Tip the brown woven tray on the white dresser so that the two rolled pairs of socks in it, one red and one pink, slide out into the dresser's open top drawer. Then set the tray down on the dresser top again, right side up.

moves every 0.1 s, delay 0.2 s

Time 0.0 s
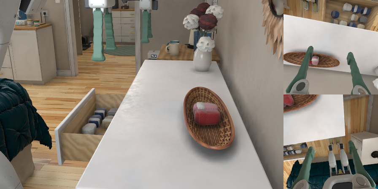C520 R473545451500600500487500401124e445437387 L504554566500600500513500599124e440449592

hold
L497502504501502498500
L493506511502504494500
L491510515503507489500
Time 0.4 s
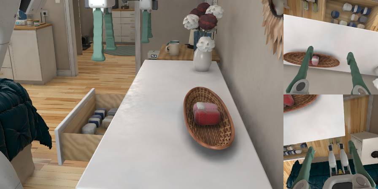C520 R473545451500600500487500401124e445437387 L503554566501600501514499599124e439449593

L490514516503509486500
L491518513503510485500
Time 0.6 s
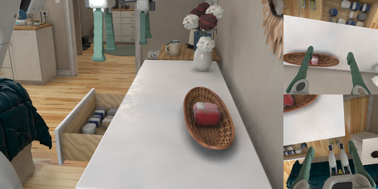C520 R473545451500600500487500401124e445437387 L501557570509600503519496598124e433452599

L494520508502511485460
L497522503503511485460
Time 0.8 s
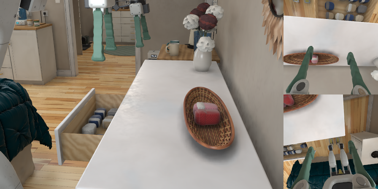C520 R473545451500600500487500401124e445437387 L499559572518598503524492597124e429455603

L500524499503511485460
L502523494503510486460
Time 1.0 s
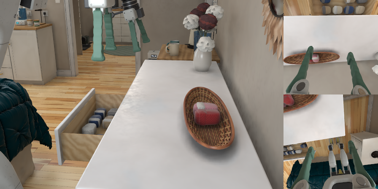C520 R473545451500600500487500401124e445437387 L498565574532595503533486593123e419469613

L504522491504509488460
L506521491505508489460e493539507
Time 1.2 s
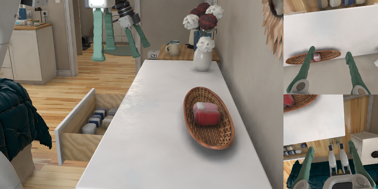C520 R473545451500600500487500401124e445437387 L499569573540592502537482591106e416475616

L506517491504506492460e495526503
L505512491503504494460e502508501
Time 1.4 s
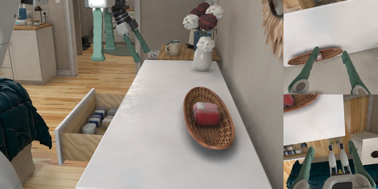C520 R473545451500600500487500401124e445437387 L500575571550587503542473587071e412490619

L504510493503502495471e507492498
L504509493503502496500e511489497
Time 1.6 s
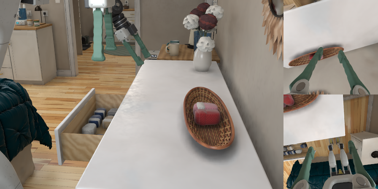C520 R473545451500600500487500401124e445437387 L501578569554584503544469585042e412492619

L505509492503503496500e510491496
L505509492502503496500
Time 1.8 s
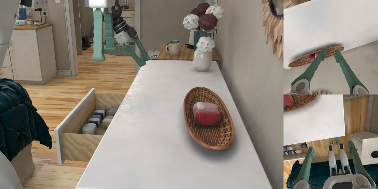C520 R473545451500600500487500401124e445437387 L502580567556583504544466583027e415489618

L505509492503503496500
L506510491504503496500
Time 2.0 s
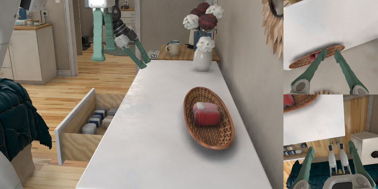C520 R473545451500600500487500401124e445437387 L503581566558581505544463582027e416488618

L508512488505503496500e532479484
L509512487505503496500e539479479
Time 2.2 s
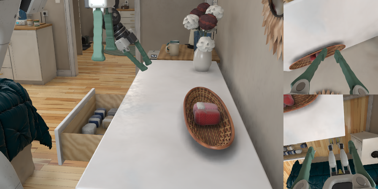C520 R473545451500600500487500401124e445437387 L504583564561579506545460580027e419485617

L509512486505504497500e538486478
L508513486505504497500e537493477
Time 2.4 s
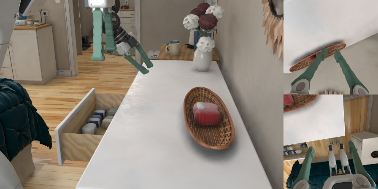C520 R473545451500600500487500401124e445437387 L506587561564577508545454576027e432478610

L510514484507504496500e547494467
L513516479509504496500e555499456
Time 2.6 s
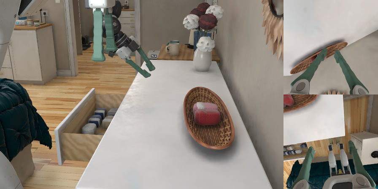C520 R473545451500600500487500401124e445437387 L508589559565576509547451574027e436477608

L516517474510505497500e555508452
L518518470512506498500e550523452
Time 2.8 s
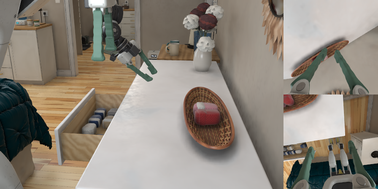C520 R473545451500600500487500401124e445437387 L510592555567573512547445569027e446475601

L520518467514507499500e546534451
L521518463514509500500e539535451
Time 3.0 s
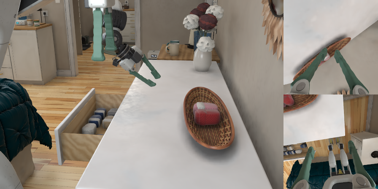C520 R473545451500600500487500401124e445437387 L515597547570570516549437560027e464480585

L522516460513511500500e529532456
L519513462511512500500e518526470
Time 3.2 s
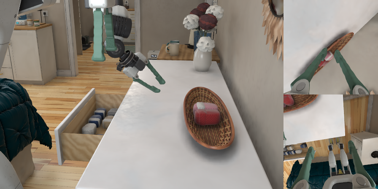C520 R473545451500600500487500401124e445437387 L520601539571568519553431550027e473488574

L515509469507511500500e508518486
L510505479504508500500e504508495
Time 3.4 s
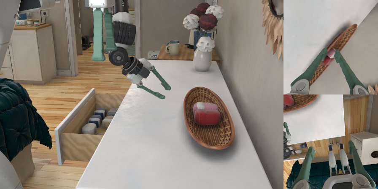C520 R473545451500600500487500401124e445437387 L524605530572567518557428539027e477494567

hold
L501499498500501500500
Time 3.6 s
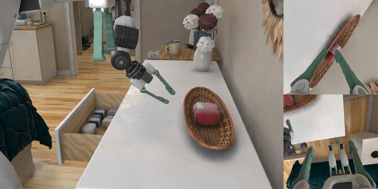C520 R473545451500600500487500401124e445437387 L527606525573566516560427532027e478497565

hold
hold
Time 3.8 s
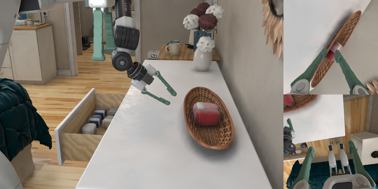C520 R473545451500600500487500401124e445437387 L527606525573566515560427532027e478497565

L502503499501503500500e498500506
L505506498502506500500e495502511
L508509498503509500500e494500512
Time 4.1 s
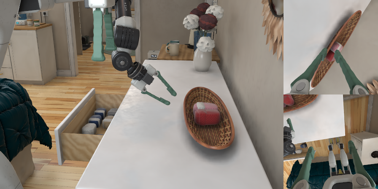C520 R473545451500600500487500401124e445437387 L527606525573566515560427531027e478497566

L511510496503511500500e495498511
L512511494504513500500e496499508
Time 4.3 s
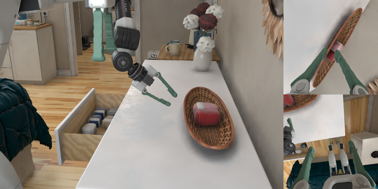C520 R473545451500600500487500401124e445437387 L529608524574566512562426526027e477497568

L513512495504514500500e497500506
L513511495504514500500e498500504
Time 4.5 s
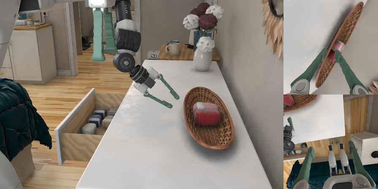C520 R473545451500600500487500401124e445437387 L531610523575566508564425519027e476497570

L512510496504513500500e500500500
L511509497503512499500e499502502
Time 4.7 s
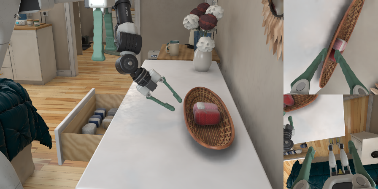C520 R473545451500600500487500401124e445437387 L534613522575566503565425510027e475498570

L511510497503511500500e497506505
L513512498502507500500
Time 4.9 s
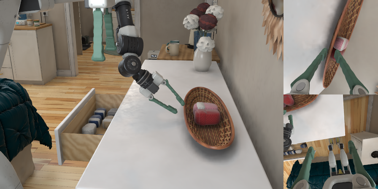C520 R473545451500600500487500401124e445437387 L537615521575566498566425501027e475498570

L516514498
L513514499
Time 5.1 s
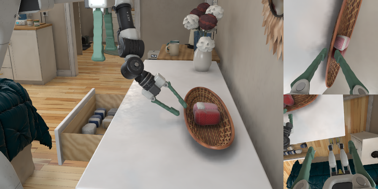C520 R473545451500600500487500401124e445437387 L538617521575566495566425496027e475499571

L510508499
L505503499
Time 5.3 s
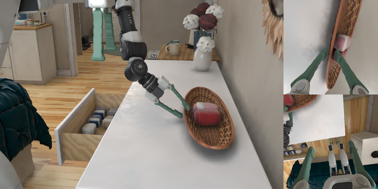C520 R473545451500600500487500401124e445437387 L543621521575566493565425494027e476503568

hold
hold
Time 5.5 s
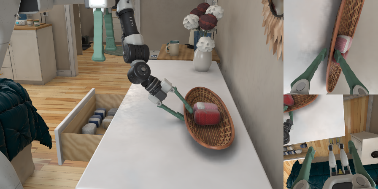C520 R473545451500600500487500401124e445437387 L545622520575566493565425494027e477503568

L500500500500500500473
hold
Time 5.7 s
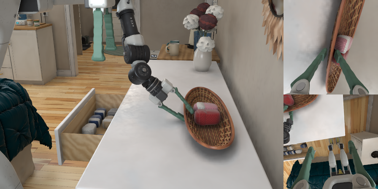C520 R473545451500600500487500401124e445437387 L545622520575566493565425494027e477503568

hold
hold
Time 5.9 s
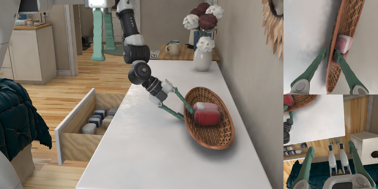C520 R473545451500600500487500401124e445437387 L545622520575566493565425494022e477503568

hold
hold
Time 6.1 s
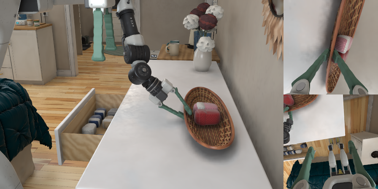C520 R473545451500600500487500401124e445437387 L545622520575566493565425494007e477503568

L500499500
L500493500
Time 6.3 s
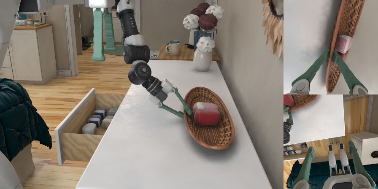C520 R473545451500600500487500401124e445437387 L545622520575566493565425494007e477503568

L500485500
L500477500
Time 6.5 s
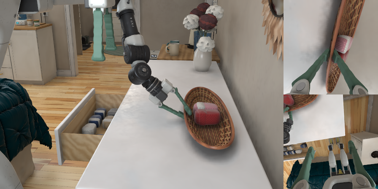C520 R473545451500600500487500401124e445437387 L545622520575566493566425494007e476503568

L500472500
L501472500
